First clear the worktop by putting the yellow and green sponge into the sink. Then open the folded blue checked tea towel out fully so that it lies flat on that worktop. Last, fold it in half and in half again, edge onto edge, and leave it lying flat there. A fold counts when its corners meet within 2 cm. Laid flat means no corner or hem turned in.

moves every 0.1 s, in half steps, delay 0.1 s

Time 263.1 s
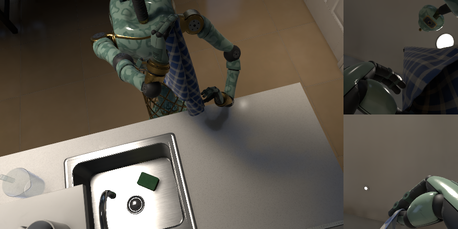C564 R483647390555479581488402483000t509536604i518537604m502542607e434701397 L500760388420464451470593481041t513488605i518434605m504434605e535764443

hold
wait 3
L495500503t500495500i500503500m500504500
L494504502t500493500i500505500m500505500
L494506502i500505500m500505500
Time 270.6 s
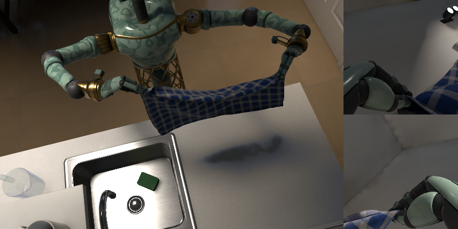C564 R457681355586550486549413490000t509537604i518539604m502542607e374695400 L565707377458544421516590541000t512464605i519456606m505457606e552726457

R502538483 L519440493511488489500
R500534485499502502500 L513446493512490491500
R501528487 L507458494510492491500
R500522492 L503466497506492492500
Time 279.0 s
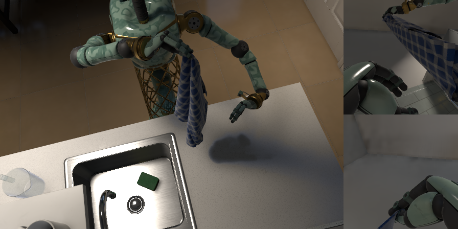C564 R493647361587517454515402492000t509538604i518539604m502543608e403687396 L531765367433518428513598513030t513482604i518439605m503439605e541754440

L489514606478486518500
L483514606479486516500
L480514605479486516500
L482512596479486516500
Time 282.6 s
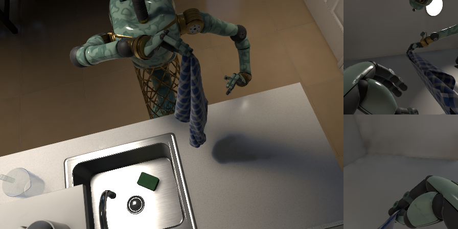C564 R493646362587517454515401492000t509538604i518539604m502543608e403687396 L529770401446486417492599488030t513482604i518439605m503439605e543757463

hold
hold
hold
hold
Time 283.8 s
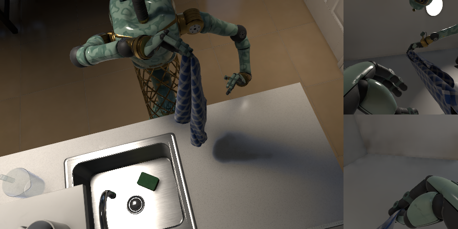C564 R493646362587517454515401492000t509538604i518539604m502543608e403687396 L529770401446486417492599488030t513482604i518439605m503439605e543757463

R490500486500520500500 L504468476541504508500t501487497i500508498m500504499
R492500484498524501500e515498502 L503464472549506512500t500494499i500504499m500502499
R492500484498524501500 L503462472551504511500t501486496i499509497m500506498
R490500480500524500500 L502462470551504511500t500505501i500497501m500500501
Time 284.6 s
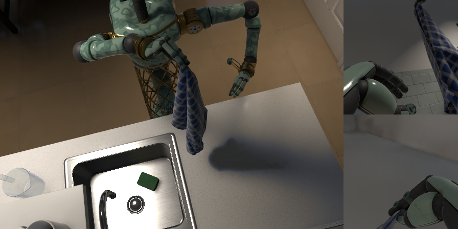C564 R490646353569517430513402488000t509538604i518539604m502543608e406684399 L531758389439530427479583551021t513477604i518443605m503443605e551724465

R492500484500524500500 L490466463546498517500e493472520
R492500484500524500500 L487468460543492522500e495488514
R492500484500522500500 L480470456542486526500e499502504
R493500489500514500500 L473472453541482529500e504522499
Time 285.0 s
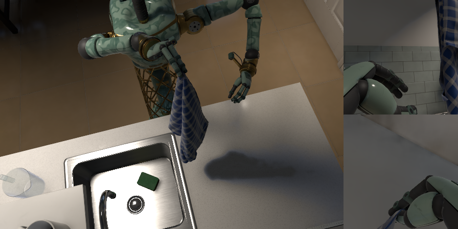C564 R488646348554517418509401486000t509538604i518539604m502543608e411683401 L529751381435545440468556576023t513478604i518442605m503442605e550715469

R493500498 L469474454540482527500e508540490
L467474453540484527500e511554472
L466476457538484525500
L477486477523490517500
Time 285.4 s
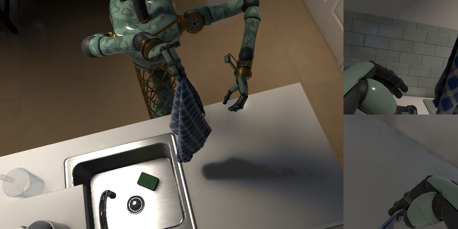C564 R488646346549517414509401485000t509538604i518539604m502543608e413683402 L524745370431549446450521584023t513478604i518442605m503442605e551722467

L490496494
hold
hold
hold
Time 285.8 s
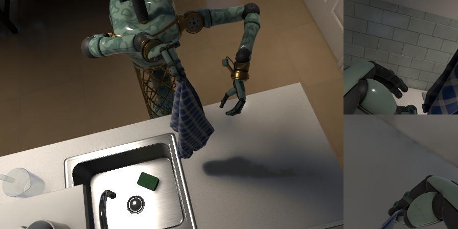C564 R488646346549517415509401485000t509538604i518539604m502543608e413683402 L521743366430549449445509583023t513478604i518442605m503442605e552726463

hold
R494502500 L494502502
R493504496 L494504500
R495502497
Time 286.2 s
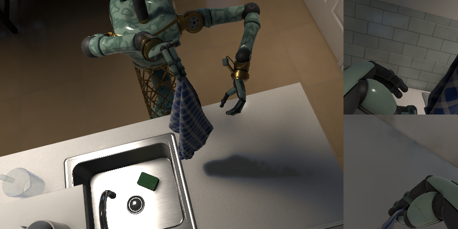C564 R488646346549517415509401485000t509538604i518539604m502543608e413683402 L521743367430549448445509583023t513478604i518442605m503442605e552726463

hold
hold
hold
hold
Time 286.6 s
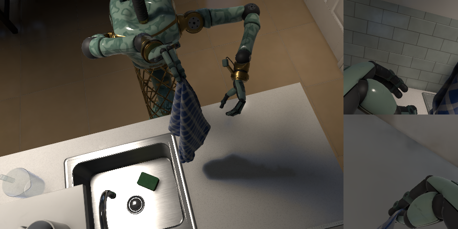C564 R488647345549517415509401485000t509538604i518539604m502543608e414683402 L521744366430549448445509583023t513478604i518442605m503442605e552726463

hold
hold
hold
hold
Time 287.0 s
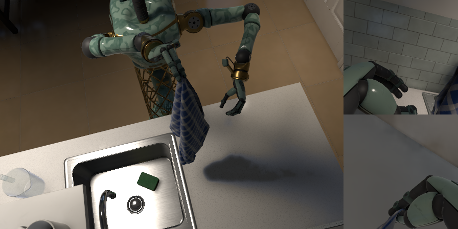C564 R488647345549517415509401485000t509538604i518539604m502543608e414683402 L521744367430549448445509583023t513478604i518442605m503442605e552726463

hold
hold
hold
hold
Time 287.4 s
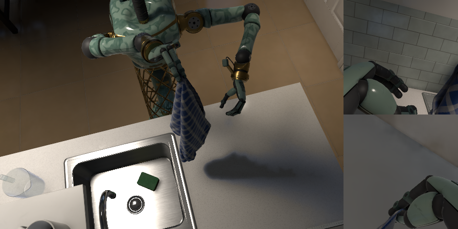C564 R488647345549517415509401485000t509538604i518539604m502543608e414683402 L521744366430549448445509583023t513478604i518442605m503442605e552726463

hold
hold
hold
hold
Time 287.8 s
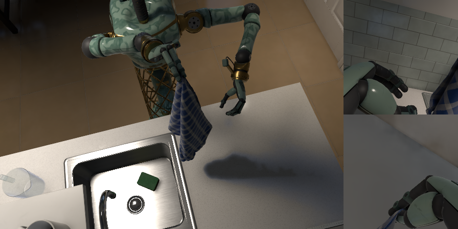C564 R488647345549517415509401485000t509538604i518539604m502543608e414683402 L521744367430549448445509583023t513478604i518442605m503442605e552726463

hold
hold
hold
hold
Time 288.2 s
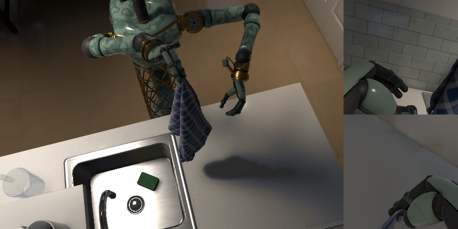C564 R488647345549517415509401485000t509538604i518539604m502543608e414683402 L521744366430549448445509583023t513478604i518442605m503442605e552726463

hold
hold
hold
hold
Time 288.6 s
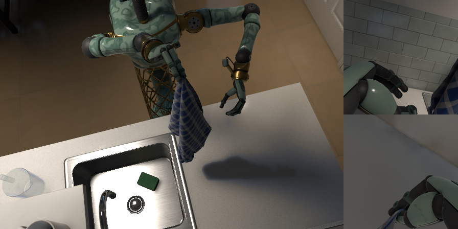C564 R488647345549517415509401485000t509538604i518539604m502543608e414683402 L521744366430549448445509583023t513478604i518442605m503442605e552726463

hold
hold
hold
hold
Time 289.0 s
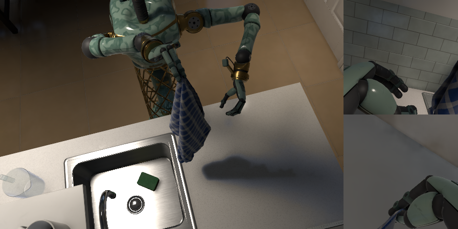C564 R488647345549517415509401485000t509538604i518539604m502543608e414683402 L521744366430549448445509583023t513478604i518442605m503442605e552726463

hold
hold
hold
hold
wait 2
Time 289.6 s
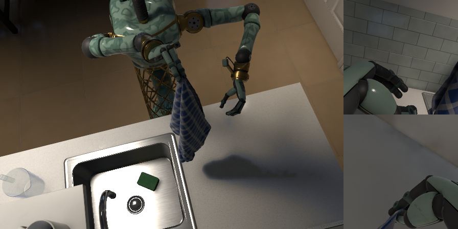C564 R488647345549517415509401485000t509538604i518539604m502543608e414683402 L521744366430549448445509583023t513478604i518442605m503442605e552726463

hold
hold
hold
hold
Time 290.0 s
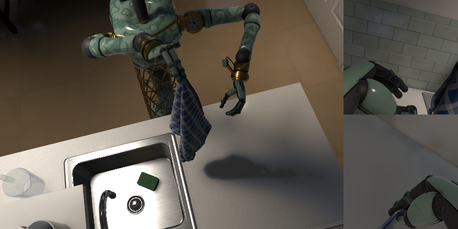C564 R488647345549517415509401485000t509538604i518539604m502543608e414683402 L521744366430549448445509583023t513478604i518442605m503442605e552726463

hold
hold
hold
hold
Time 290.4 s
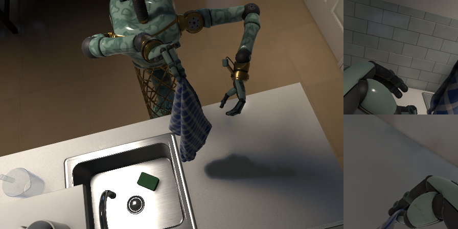C564 R488647345549517415509401485000t509538604i518539604m502543608e414683402 L521744366430549448445509583023t513478604i518442605m503442605e552726463

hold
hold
L483510492
L467522478
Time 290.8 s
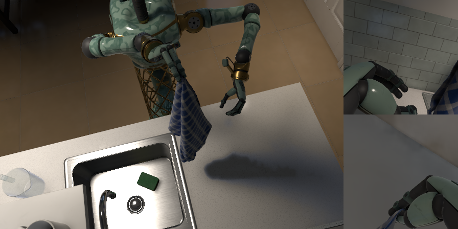C564 R488647345549517415509401485000t509538604i518539604m502543608e414683402 L521744366430549448445509583023t513478604i518442605m503442605e552726463

L459528470e497542451
L458532466e495534452
L458528468e491532451
L461524471e487532452
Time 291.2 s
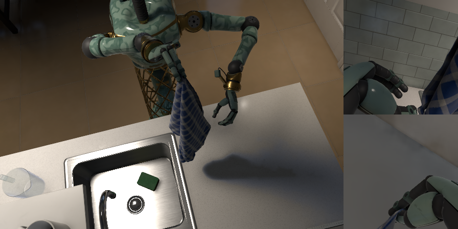C564 R488647345549517415509401485000t509538604i518539604m502543608e414683402 L513751359430549449445509583023t513478604i518442605m503442605e551734454

L467520476e489522459
L474512480
L481506484
L486504487
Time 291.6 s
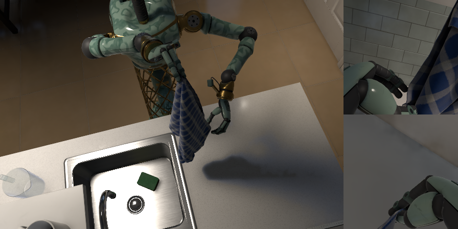C564 R488647345549517415509401485000t509538604i518539604m502543608e414683402 L507754353430549448445509583023t513478604i518442605m503442605e549739445

L492502492
hold
L497500503
hold
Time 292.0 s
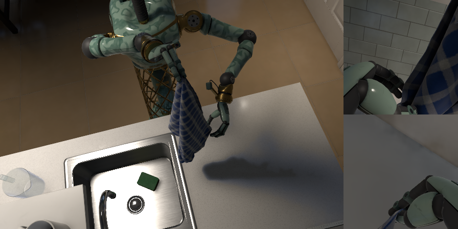C564 R488647345549517415509401485000t509538604i518539604m502543608e414683402 L506755351430549448445509583023t513478604i518442605m503442605e548741442

hold
hold
hold
L497498503
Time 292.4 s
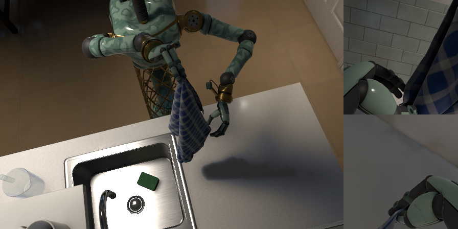C564 R488647345549517415509401485000t509538604i518539604m502543608e414683402 L506755351430549448445509583023t513478604i518442605m503442605e548741443

hold
hold
L497500503
hold
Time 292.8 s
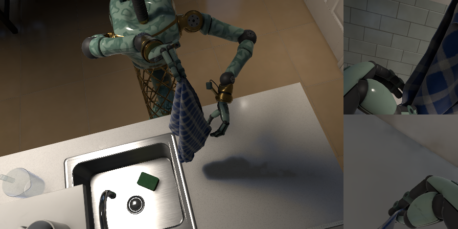C564 R488647345549517415509401485000t509538604i518539604m502543608e414683402 L506755351430549448445509583023t513478604i518442605m503442605e548741443

hold
Li500501500m500501500
L494500502t500496500i500504500m500505500
L492502500
L490502501i500505500m500505500
